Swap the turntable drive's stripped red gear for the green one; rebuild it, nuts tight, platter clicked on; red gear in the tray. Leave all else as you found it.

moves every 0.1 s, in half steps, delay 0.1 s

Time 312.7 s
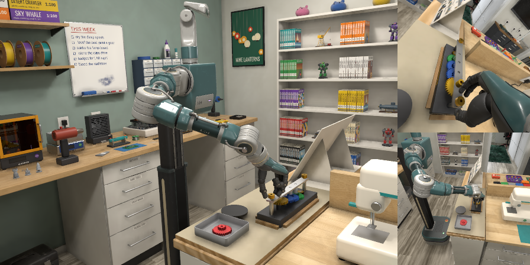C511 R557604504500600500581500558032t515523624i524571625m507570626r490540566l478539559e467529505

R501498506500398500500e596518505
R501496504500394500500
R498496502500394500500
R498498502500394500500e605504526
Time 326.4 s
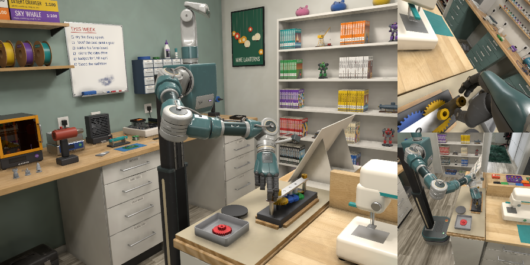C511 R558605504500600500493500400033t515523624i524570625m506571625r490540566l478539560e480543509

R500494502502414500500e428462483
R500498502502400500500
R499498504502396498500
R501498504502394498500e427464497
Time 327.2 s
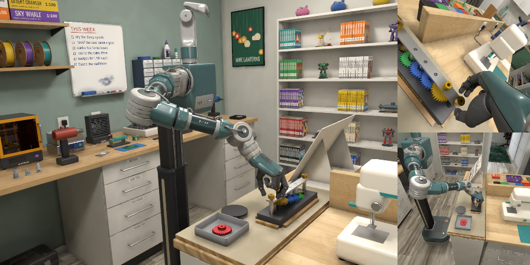C511 R557605505499600499596501471033t515523624i524570625m506571625r490540566l478539560e458525506

R500498502502444500500
R500498502500444500500
R500498502500446498500
R499498504500446498500e514504498
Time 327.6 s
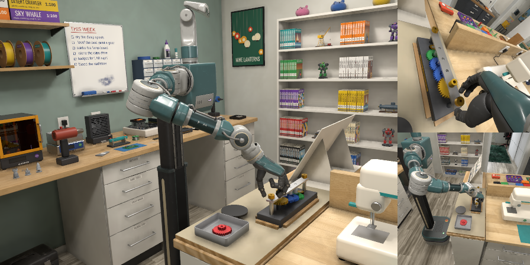C511 R558604504500600500599500511033t515523624i524570625m506571625r490540566l478539560e460522505

R499498506500442500500
R501496506502430500500
R501498506502420500500
R501498506502410500500
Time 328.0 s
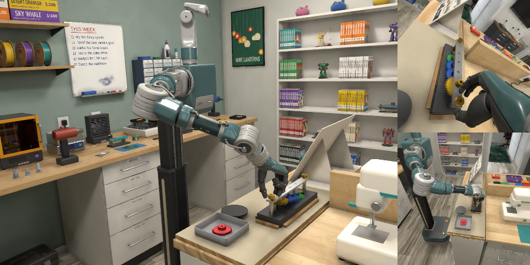C511 R557604504500600500582500557033t515523624i524570625m506571625r490540566l478539560e466526505

R501498504500400500500e586520505
R501498504500396498500
R501498504500394498500
R497500505500394500500e607510522
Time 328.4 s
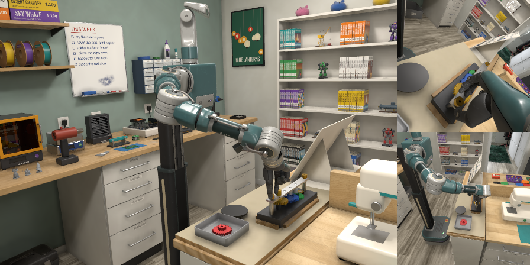C511 R558604504501600500522500598033t515523624i524570625m506571625r490540566l478539560e484531507

R498498502498394502500
R498498502498394502500
R498498502498394500500e582496530
R498498500498396500500
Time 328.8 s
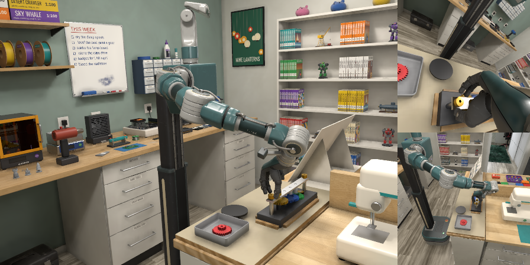C511 R558604505501600501447500585033t515523624i524570625m506571625r490540566l478539560e503531512

R498498500496396501500i500499500m500499500
R498504502498414500500t500506500i500493500m500493500e535488515
R498510502498440500500t500511500i500488500m500488500
R498510500498468502500t500511500i500492500
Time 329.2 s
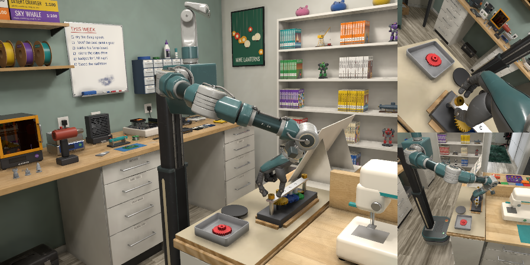C511 R558605505501600501408500538022t515528624i524564626m506564625r490540566l478539560e509528515

Rt500503500i499494500m500495500
Rt501503499i499497499m500499499
R498502502t501511496i498493497m500495497r500500498l501501498
R500502502498512498500t502519493i498490496m499491495r500500497
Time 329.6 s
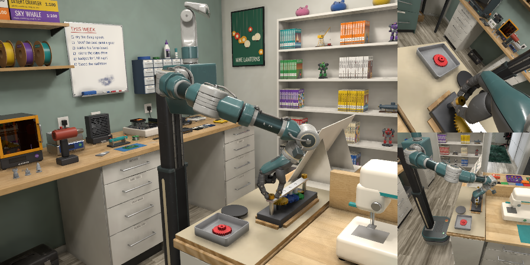C511 R558606505500600500406500534015t515530624i524560625m506561625r490540566l479539559e510528516

R500500502498526498500t502519493l501500497
R498500502500554500500t502519494i498489497m499490496r500500497l501500497
R499500504500584500500m500490496r500500497e481516493
R499500504500600500500r500500497l500500498
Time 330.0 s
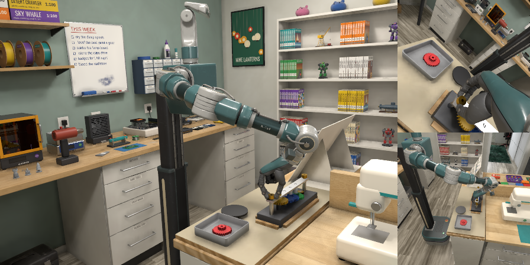C511 R558606504500600500425500567013t514532624i523560625m505560625r490540562l479540556e507530515

R501500504500604500500r500500497l500500498
R501500504500606500500e430506477
R501500504498606498500t504519494r500501497l500501498
R501500504498604498500e407496472
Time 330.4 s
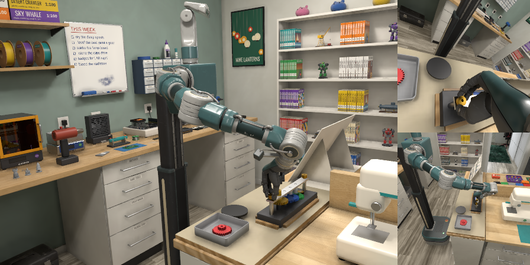C511 R558606504499600499493501600013t514532624i523560626m506560625r490540559l479540553e493532509

R501500504500604498500
R500500502500606498500r499501499l500501498
R500500502500606500500e403484491
R501500504500600500500
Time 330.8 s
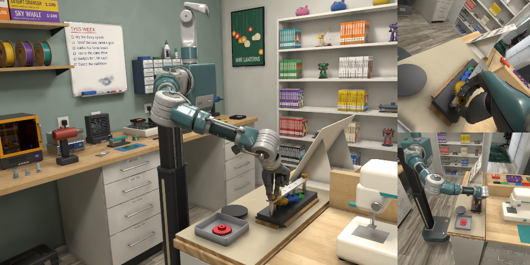C511 R558606504499600500565501576013t515532624i523560626m506560625r490541557l478541551e472530506

R500500502498592498500r500502499
R500502502498582498500e457462497
R500502502498568500500
R500500502500556500500
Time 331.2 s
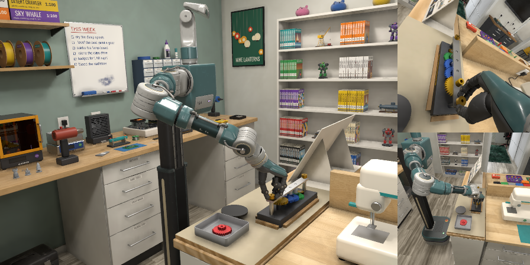C511 R558606504500600500597500526013t515531624i523559625m506560625r490543556l478541551e462522505

R498502502500550500500
R498502502498548500500
R498502502498552502500
R498502502498556502500e475554508
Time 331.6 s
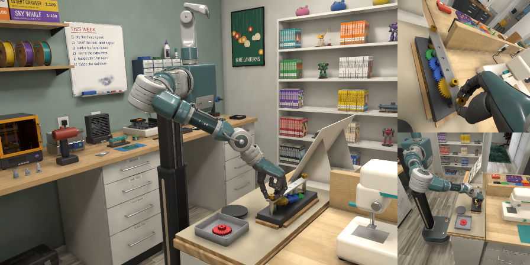C511 R558606505500600500599500489013t514531624i523559625m506560625r490543556l478541551e461518505

R500502502498558500500e475574510
R498502500498568500500e485568510
R498502500498582500500
R500502500498596500500
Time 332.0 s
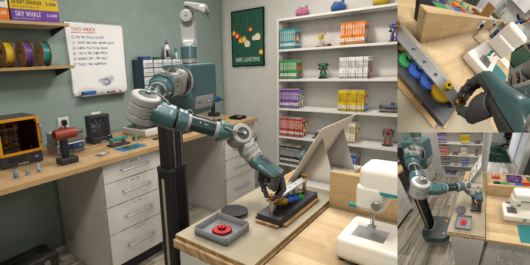C511 R558606505500600500583500444013t514532624i523559625m506560625r490543556l478541551e459531507

R500500502498604500500
R498500502498606502500
R498500502498606502500e586534509
R498500502498598502500t502513496i499494498m500495498e589520510
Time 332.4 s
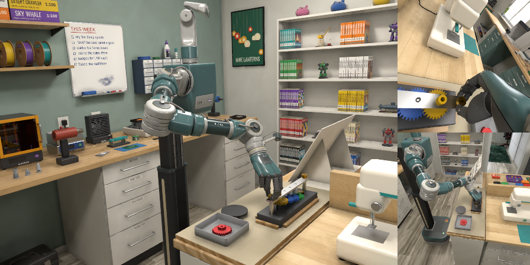C511 R558606505501600500521500402013t514531624i523559625m506560625r490543556l478541551e473539508

R498500502498574502500t500503499i500499499m500499499
R498500502500546502500t500499500i500501500m500501500
R498500502500522502500t501499500i500502500m500501500
Rt501498500i500502500m500502500
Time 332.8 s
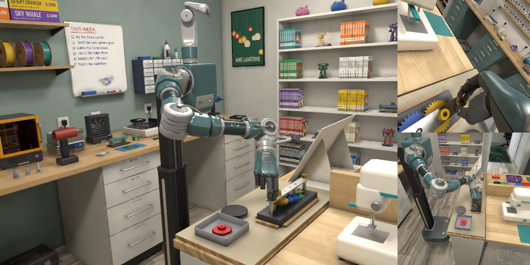C511 R558606504501600500484500401017t513529624i523560625m506562625r490543556l478541551e482542509

Rt501498500i500503500m500502500
Rt501494500i500509500m500507500r500499502l500499501
Rt501494500i500509500m500507500r500500504l501497503
Rt501496500r500499503l501498505
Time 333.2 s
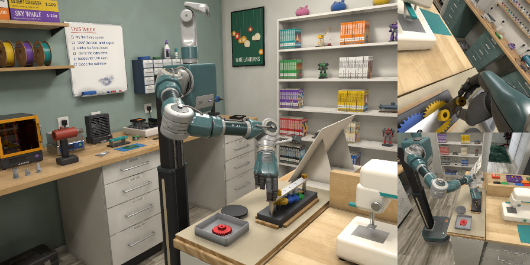C511 R558606504500600500483500401029t515524624i524568625m506568625r490542558l478540552e483542510

R499498504t500499500m500503500r500498506
R499492504500488500500
R500486502500470500500r500500503l500500502
R500486502500440500500r500500502e451470485
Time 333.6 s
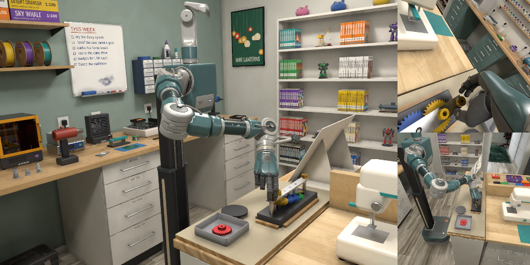C511 R558605504500600500493500400033t515523624i524570625m506570625r490541563l479539556e480541509

R498494502500410500500r500500502l500500502e427466485
R496498503502394500500
R498498502502390500500r500500502l501500502
R500498502500396498500e429462497
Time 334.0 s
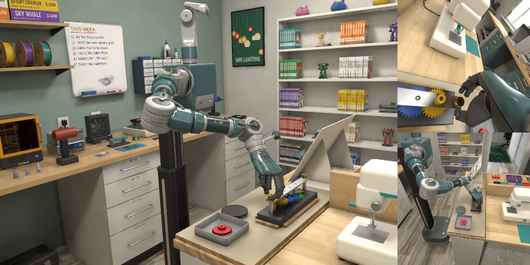C511 R557604504499600500561501421033t515523624i524570625m506571625r490541566l479539558e464534507

R501498504500404498500l500500501
R501498504502414500500e471464498
R500498502502426500500
R500498500502438498500
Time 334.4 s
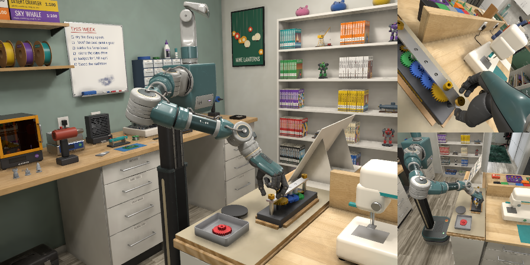C511 R558604505499600500596501473033t515523624i524570625m506571625r490541566l478539559e457527506

R500498502502444498500
R500498502500444498500
R501498504500442500500
R499498504500440500500e520502497
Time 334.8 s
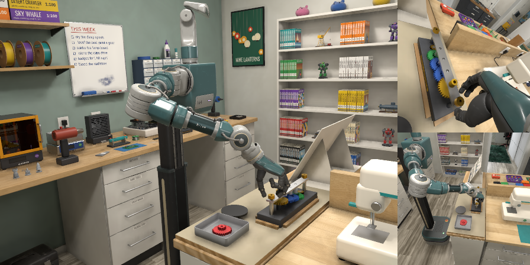C511 R557604504499600499599501514033t515523624i524570625m506571625r490541566l478539559e459525506

R501498504502440498500
R501496504502432498500
R499498506500416500500
R501498506500402500500e575524502
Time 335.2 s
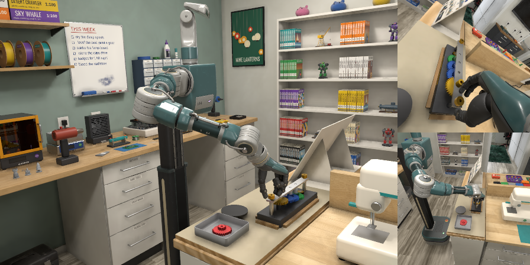C511 R557604504500600499580501561033t515523624i524570625m506571625r490541566l478539559e466529505

R501498506502394500500
R503498504500390500500
R501500504500390500500e614508519
R498498502500390500500
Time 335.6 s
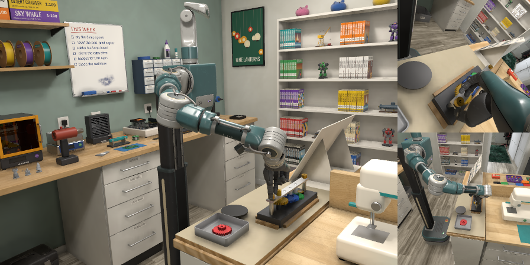C511 R558605505500600500513500599033t515523624i524570625m506571625r490541566l478539559e487532508

R498496502498388500500
R498500502498398500500t500504500i500496500m500496500
R498508502498426502500t500510500i500490500m500491500e563498527
R496512501498458502500t500511500i500489500m500489500
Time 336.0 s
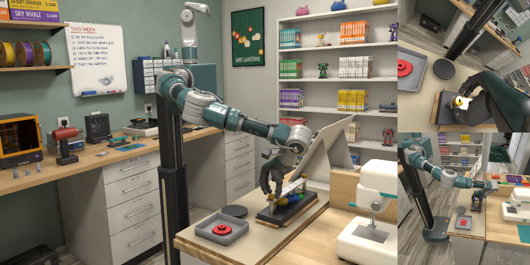C511 R558605505501600501446500584025t515527624i524566625m506567625r490541566l478539559e503532513

R498506500498482500500t500505499i500498499m500498499r500500499
R498502502t501510497i499496498m500497498r500500497l501501498
Rt502516494i499493497m500495497
R499500504498506500500r500500497l501501497
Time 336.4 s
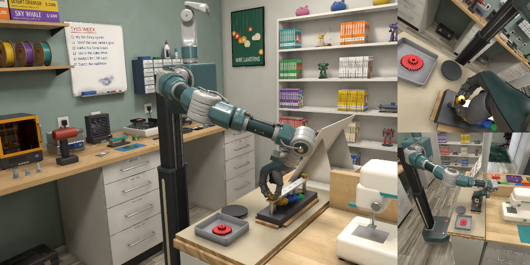C511 R558606504500600500439500579014t515533623i524562625m506561624r490541564l479540558e505532514

R497498505498520500500i499492498m500494498r500500497
R497498505500542500500t501512497i498493499m500496499r500500497l500500498
R497500505500576500500t502514496i498493498m500495499r500500497l500500498
R499500504500602500500t503517494i498492497m500495498r500500497l500500498e423506476
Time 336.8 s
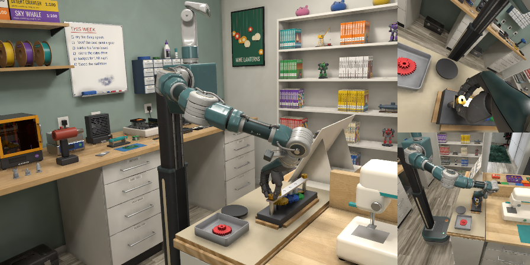C511 R558606504500600500467500594013t514533624i524561625m506560624r490541561l479540555e498533511

R499500504500610500500t503518494m500494498l500501498
R499500504500612500500m500494497r500501497l500501498e399494475
R499500504500612500500t504518494l500501498
R501500504498612500500
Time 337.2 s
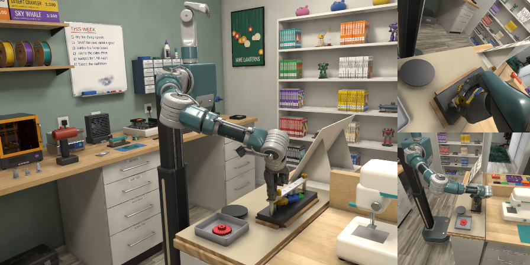C511 R557606504500600500546501589013t514533624i523561624m506560624r490541558l478541552e477532506

R501500504498610500500r499501498l500501498e410478494
R501500504500602498500
R501500504500582498500e451470500
R501500504500564498500
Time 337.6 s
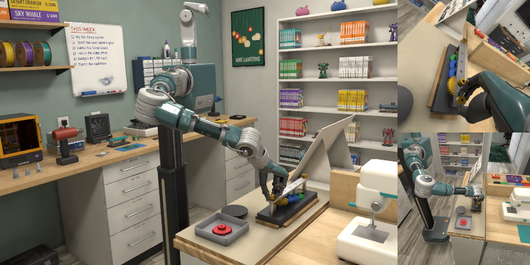C511 R557606504499600500593501537013t514533624i524561625m506560624r490542556l478542551e462526505

R501500504498554500500
R501500504498552500500
R501500504500552500500
R501500504500554500500e484512502
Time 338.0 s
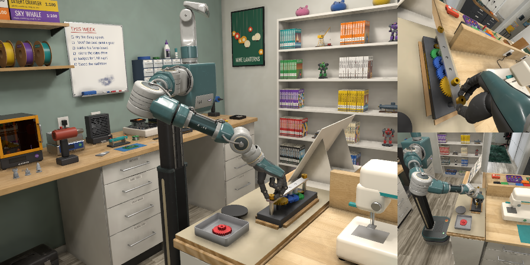C511 R557606504499600500600501499013t514533624i523561624m506560623r490542556l478542551e459522505

R501502504500554500500e483532505
R501500504498556500500e485542506
R503502504498570500500e498560510
R502500502498588500500
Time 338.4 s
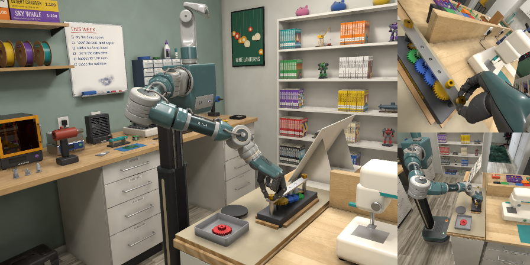C511 R557606505500600500590500457013t514533624i523561624m506560623r490542556l478542551e457531507

R500500502498602500500
R502500502498610500500
R502500500498612500500
R502500500498612500500t505517494i499493498r500501500e591536512
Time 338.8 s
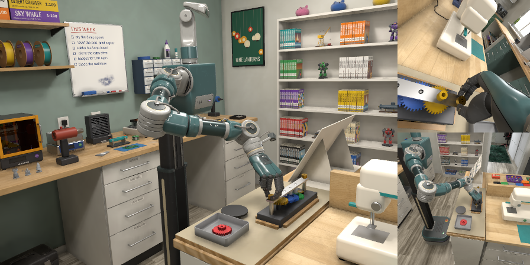C511 R558606505501600500535500406013t514533624i523561624m506560624r490542556l478542551e469541508

R500500502498594502500t503509498i499497499m500497499
R500498502498566502500t501500500i500501500m500501500r500499500
R500498500500536502500t500499500r500499500
R498500502500516502500t501499500i500502500m500501500
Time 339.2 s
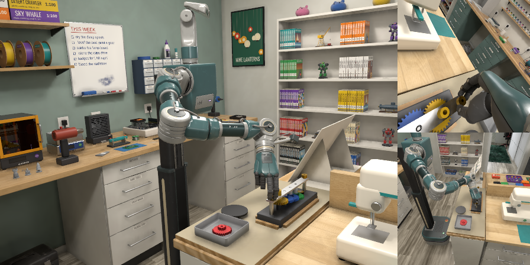C511 R558606504501600500485500401016t513531624i523562624m506562624r490542556l478542551e481546511

Rt501499500i500503500m500502500
Rt501498500i500504500m500503500
Rt501493500i500506501m500507501r500499504l500499501
Rt502494500r500499503l501498505
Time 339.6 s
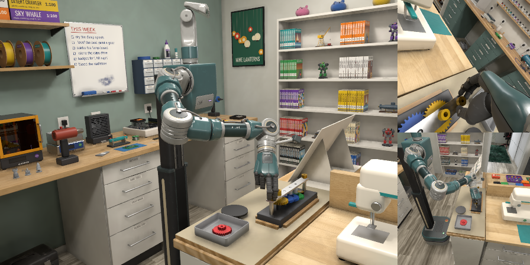C511 R558606505500600500483500401023t513528624i523566625m506565624r490541557l478542551e482546511

Ri500504501m500505501r500499507l500498504
R498496502500494500500l501498506
R498488502500480500500r500500503e484480490
R500484502500458500500r500500502l501500504
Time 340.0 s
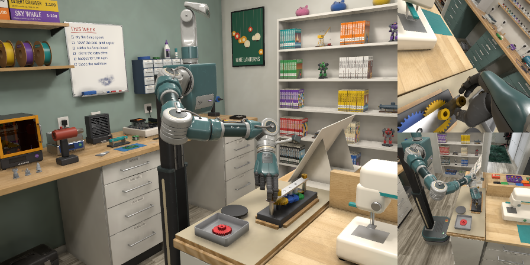C511 R558605504500600500489500401031t515524624i523570626m506570625r490540563l479539557e480544510

R500490502500430500500r500500502l500500502
R498498502500408500500r500500502
R496498503502400500500r500500502
R499498504502400500500e424462494
